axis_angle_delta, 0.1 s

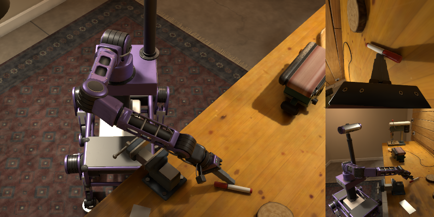R 570 414 16, 18 72 -67, -16 -65 -74, 0. Camera 1358 86 1404, -63 6 -78, 4 100 4

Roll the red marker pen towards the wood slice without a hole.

position: -0.4 0.1 0.3; gripper: 0.0
